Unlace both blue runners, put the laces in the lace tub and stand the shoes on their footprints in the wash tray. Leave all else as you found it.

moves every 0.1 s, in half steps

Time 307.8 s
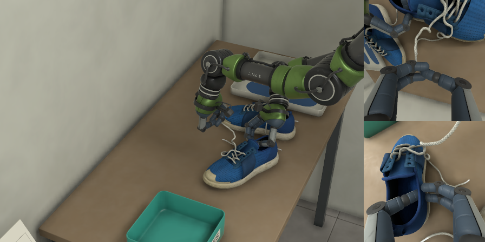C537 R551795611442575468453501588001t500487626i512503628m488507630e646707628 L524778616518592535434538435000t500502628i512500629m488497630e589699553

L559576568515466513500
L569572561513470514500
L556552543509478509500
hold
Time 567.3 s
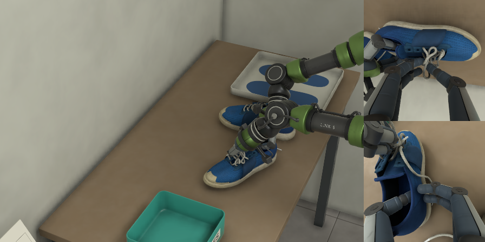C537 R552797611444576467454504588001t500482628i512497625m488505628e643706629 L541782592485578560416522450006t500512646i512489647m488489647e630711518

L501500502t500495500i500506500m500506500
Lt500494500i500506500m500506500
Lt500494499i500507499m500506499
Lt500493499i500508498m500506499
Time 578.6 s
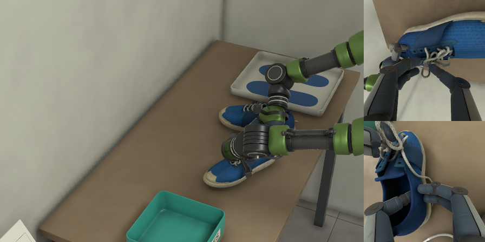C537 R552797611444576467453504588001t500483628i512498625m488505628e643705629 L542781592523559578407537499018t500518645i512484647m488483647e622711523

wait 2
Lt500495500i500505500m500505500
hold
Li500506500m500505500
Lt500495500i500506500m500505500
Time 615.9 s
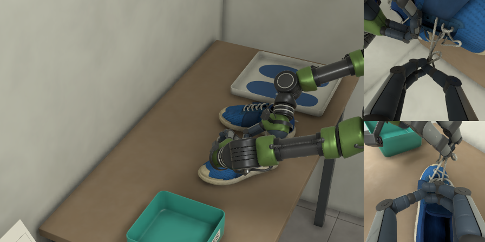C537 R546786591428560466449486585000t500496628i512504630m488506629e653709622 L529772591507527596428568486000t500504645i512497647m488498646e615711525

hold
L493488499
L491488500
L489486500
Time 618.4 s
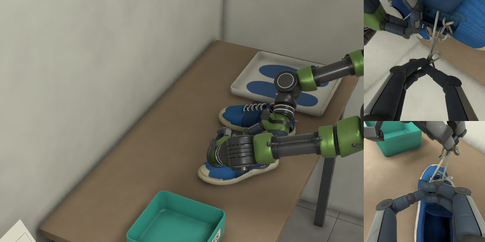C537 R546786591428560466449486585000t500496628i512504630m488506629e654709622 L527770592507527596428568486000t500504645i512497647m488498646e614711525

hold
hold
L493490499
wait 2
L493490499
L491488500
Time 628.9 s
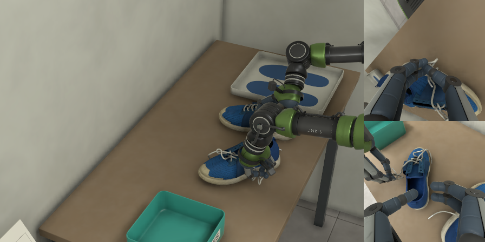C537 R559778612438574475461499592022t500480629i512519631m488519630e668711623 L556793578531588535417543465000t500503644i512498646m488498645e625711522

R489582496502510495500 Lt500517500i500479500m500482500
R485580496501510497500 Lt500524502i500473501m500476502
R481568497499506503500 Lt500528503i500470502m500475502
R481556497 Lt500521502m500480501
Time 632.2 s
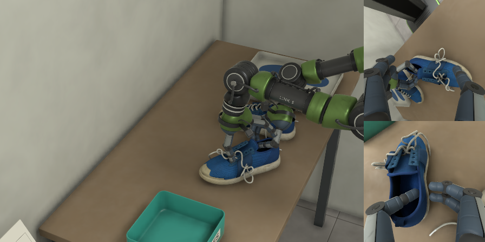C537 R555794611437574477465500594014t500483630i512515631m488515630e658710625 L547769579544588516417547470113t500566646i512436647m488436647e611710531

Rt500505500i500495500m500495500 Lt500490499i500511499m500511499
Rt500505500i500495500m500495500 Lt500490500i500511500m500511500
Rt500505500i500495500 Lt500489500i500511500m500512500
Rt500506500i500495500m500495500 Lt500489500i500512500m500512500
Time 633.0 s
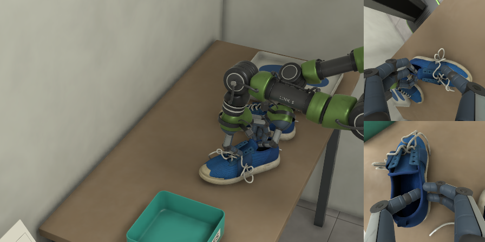C537 R555794611437574477465500594002t500489630i512506631m488510631e658710625 L547769579545588516417547470058t500541641i512465637m488466636e611710531

Rt500515491i500494494m500490494 Lt500488487i500511491m500511492
Rt500513492i500493495 Lt500489491i500505496m500503497
Ri500492495 Lt500496496i500503499m500505499
Rm500489494 Lt500497499i500503500m500503500
Ri500492495 Lt500498499i500501499m500501499
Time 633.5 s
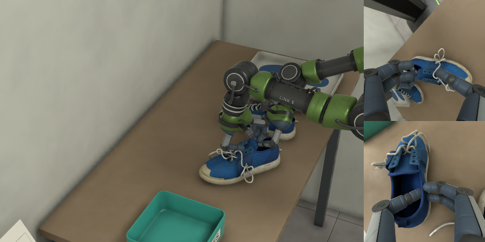C537 R555794611437574477465500594001t500491629i512507630m488511631e658710625 L547769579544588516417547470039t500530629i512474631m488474631e611710531

Rt500513491 Lt500492497i500505498m500505498
Ri500491494m500488493 Lt500498500i500501500m500501500
Lt500494498i500505499m500506499
Lt500501502i500499501m500499501
Rt500514491m500487493
Rt500514490
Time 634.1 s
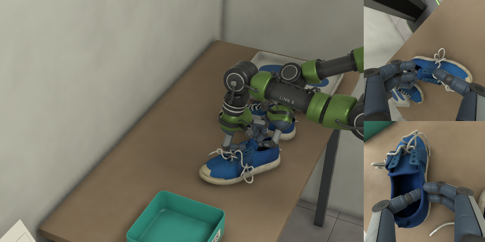C537 R555794611437574477465500594001t500491629i512507630m488511631e658710625 L547769579544588516417547470033t500526630i512475630m488475630e611710531

Ri500490494m500487492
Rt500516489i500489493m500486491
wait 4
R503490501
R504474505500496500500
R507466510500488500500 L490506511500496500500
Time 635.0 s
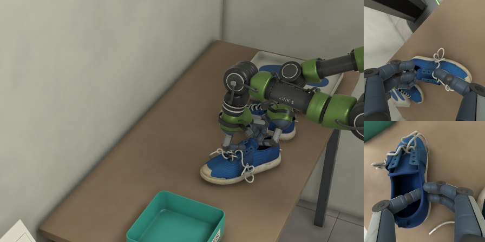C537 R555793611437574477465500594001t500491629i512506630m488511631e658710624 L547769579545588516417547470034t500526630i512475630m488475630e611710531

R512468517501480502500 L471520533500488500500
R515486518499476503500 L451532553500480500500
R512508517498478501500 L439540565500474500500
R508526512 L435542569499472503500
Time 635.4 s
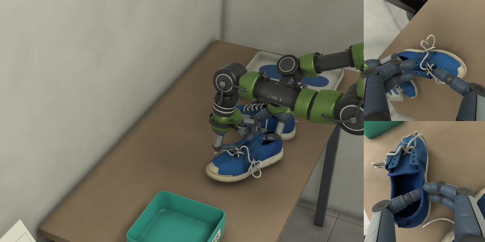C537 R557790614440574469454499589001t500491629i512506630m488511631e657709626 L539774587543588521421548461034t500526630i512475630m488475630e603708536

R503538507500492500500 L433542570499472503500
R503538503 L445534558501478502500
L466520537501486502500
hold
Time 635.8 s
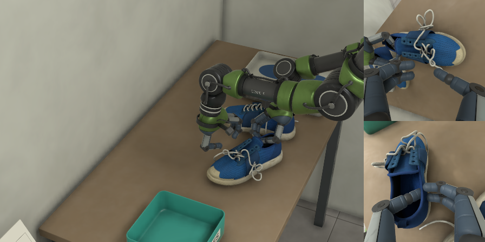C537 R557794614441574468452500588001t500491629i512506629m488511630e653708627 L531779596540588525426547453034t500526630i512475630m488475630e593703543

Rt500517487m500486492
L498502501500498500500
hold
L500500500
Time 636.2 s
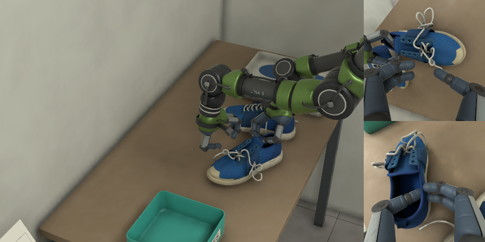C537 R557794614441574468452500587001t500490629i512506629m488510630e652708627 L530779596540588526426547452034t500526630i512475630m488475630e592703544

R506516499 L500500500500498500500t500496500i500504501m500504501
L502502499500486504500t500495500i500510501m500510501
L503504497501472506500t500495500i500507500m500505500
L505508496500460509500t500495500i500506500m500506500
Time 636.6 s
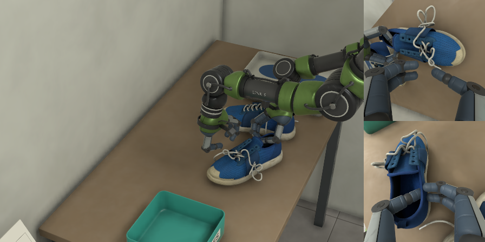C537 R557794614441574468451500587001t500490629i512506629m488510630e652708627 L531780596535589529430546445022t500521630i512482631m488481631e593704543

L502508495500454511500t500495500i500503500m500504500
L505510496500452511500t500496498i500504499m500504499
L502508495500452511500t500497500i500502500m500502500
L505510496500452511500t500495498i500504498m500504498
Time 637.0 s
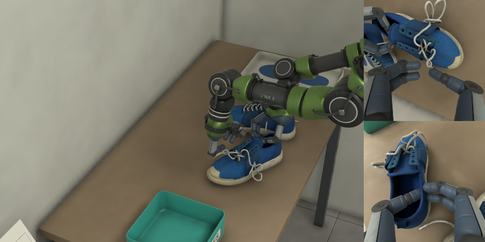C537 R557794614441574468452500587001t500490629i512506629m488510630e652708627 L531781595521591537444542429014t500516629i512485631m488485631e598706540

L503508497500452511500t500499501i500499500m500501500
L505510496500452511500i500499500m500499500
L503508497500452511500t500502501m500498501
L505510496500454511500
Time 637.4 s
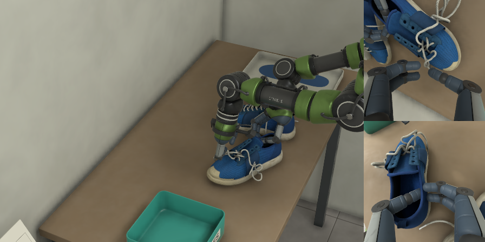C537 R557794614441574468452500587001t500490629i512506629m488510630e652708627 L531783595505591540462539416014t500516629i512485630m488485631e602707538

L504512498500456511500
L503518501501464508500
L501526506500474504500
L499532512
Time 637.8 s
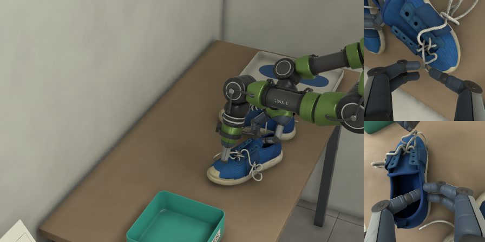C537 R557794614441574468452500587001t500490629i512506629m488510630e652708627 L531786595494591541477538411014t500516629i512485630m488485631e605708537

L498534516
L499526512500498500500
hold
hold
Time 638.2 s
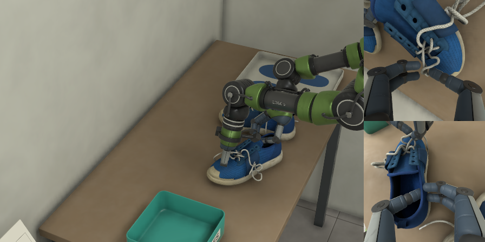C537 R557794614441574468452500587001t500490629i512506629m488510630e652708627 L530790597493591540479538410014t500516629i512485630m488485631e603707539

L501502502
hold
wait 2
Lt500495500i500505500m500505500
hold
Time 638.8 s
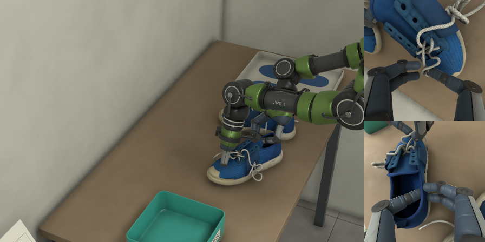C537 R557794614441574468452500587001t500490629i512506629m488510630e652708627 L530790597493591541479538410014t500516629i512485630m488485631e603707539

Lt500495500m500505500
Lt500495500i500505500m500505500
Lt500495500i500505500m500505500
Lt500495500i500505500m500505500
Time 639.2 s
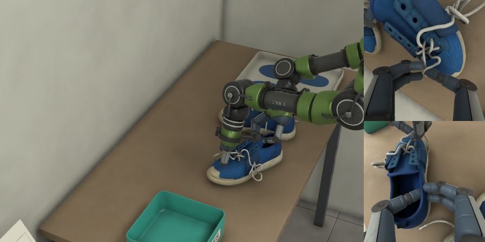C537 R557794614441574468452500587001t500490629i512506629m488510630e652708627 L530790597493591541479538410001t500509630i512491631m488491631e603707539

Lt500495500i500505500m500506500
Lt500495500i500505500m500506499
Lt500499499i500505500m500507499
Lt500498498i500504499m500502498
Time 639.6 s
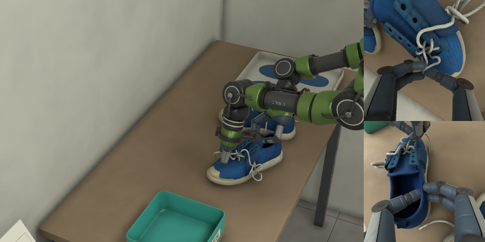C537 R557794614441574468452500587001t500490629i512506629m488510630e652708627 L530790597493591541479538410000t500508631i512495632m488495633e603707539

Lt500491494i500506496m500507495
Lt500484489i500510493m500511492
Lt500481485i500513490m500515490
hold
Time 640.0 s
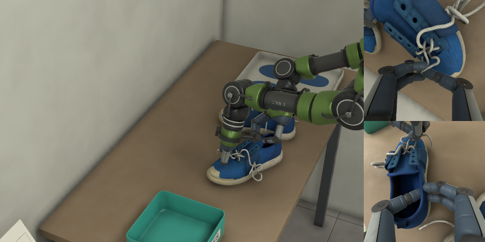C537 R557794614441574468452500587001t500490629i512506629m488510630e652708627 L530790597493591541479538410000t500504629i512497630m488496630e603707539

Lt500484487
Li500512492
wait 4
L500496500498502496500
L500494500497504488500
L497490499495510478500
L497486497492514468500
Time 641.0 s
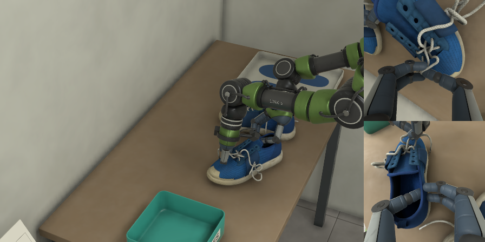C537 R557794614441574468452500587001t500490629i512506629m488510630e652708627 L530790597498592539479538410000t500504628i512497630m488496630e600706541

L495480494491518460500
L496474491489518457500
L498468486488518455500
L501460482488520455500
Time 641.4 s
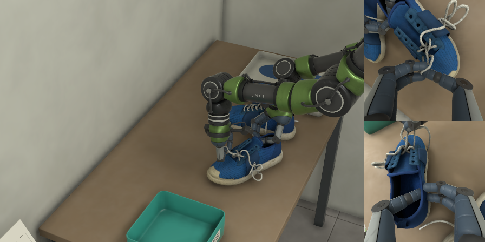C537 R557794614441574468452500587001t500490629i512506629m488510630e652708627 L530787595523591534479538410000t500504628i512497630m488496630e589701546

L505456476490518458500
L510452469492514467500
L518454461494510476500t500485488
L528458455
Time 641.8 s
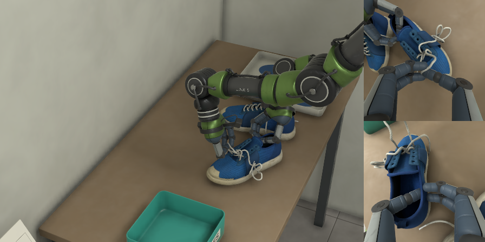C537 R557794614441574468452500588001t500490629i512506629m488510630e652708627 L533780591543586526479538410000t500504628i512497630m488496630e582697549

L528466459
L520478471
hold
hold
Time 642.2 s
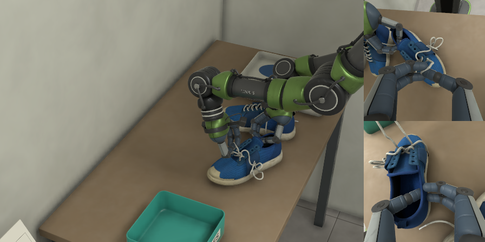C537 R557794614441574467451500587001t500490629i512506629m488510630e652708627 L536776586546585525478538410000t500504628i512497630m488496630e586700545

hold
hold
L502494495
L500488491
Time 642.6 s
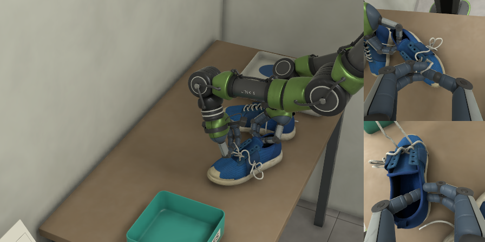C537 R557794614441574467451500587001t500490629i512506629m488510630e652708627 L536776586546585525479538410000t500504628i512497630m488496630e587701545

L501484488
L499482487
L500484491
L499488494
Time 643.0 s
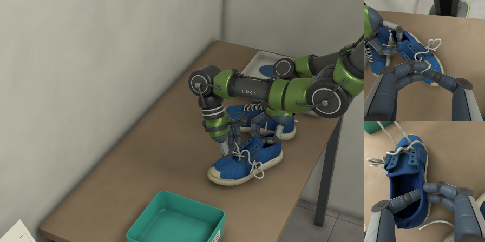C537 R557794614441574467451500587001t500490629i512506629m488510630e652708627 L536774584546585525479538410000t500504628i512497630m488496630e588701544

hold
hold
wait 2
L500498500t500488490i500508494m500511493
L501500502t500501496i500496498m500498497
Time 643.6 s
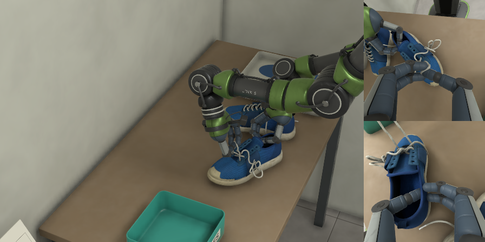C537 R557794614442574467451500587001t500490629i512506629m488510630e652708627 L536773584546585525479538410000t500504628i512497630m488496630e588702544

L500502504t500516501i500483501m500486500
L501502508t500521501i500478501m500481500
L498488510t500523503i500479502m500479501
L492476510501500502500t500512501i500489501m500487501
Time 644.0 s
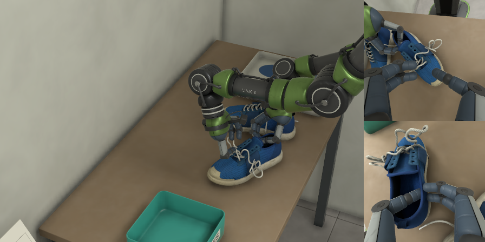C537 R557794614441574467451500587001t500490629i512506629m488510630e652708627 L536773585546585525479538410031t500525629i512477631m488477630e587701544

L485470511503506503500t500504500i500496500m500495500
L483474512507512506500m500499500
L485490516510522508500t500499500
L489506518515530513500
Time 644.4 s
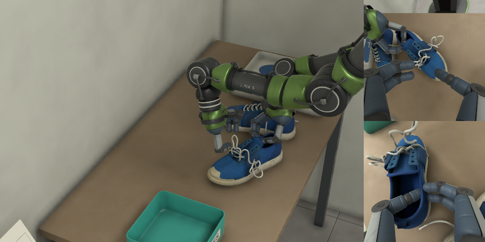C537 R557794614441574467451500587001t500490629i512506629m488510630e652708627 L533770587545586525471541413035t500526629i512475631m488475630e587701545

L492518521517536514500
L493524523518538516500
L491526524518538516500
L491526524518538516500
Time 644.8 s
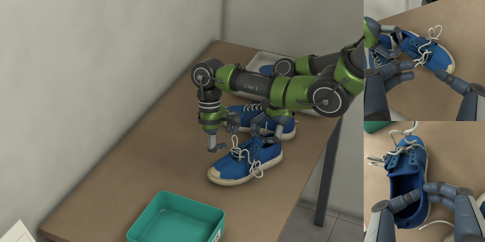C537 R557794614441574467451500587001t500490629i512506629m488510630e652708627 L532773591543587525450545426034t500526629i512475631m488475630e588701545

L491528524518538516500
L493528523518540516500
L493528523519540518500
L493524523518536516500
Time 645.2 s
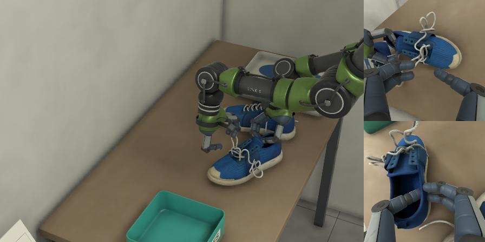C537 R557794614441574467451500587001t500490629i512506629m488510630e652708627 L530778594541588524432547444034t500526629i512475631m488475630e590702545

L495518518514526511500
hold
hold
hold
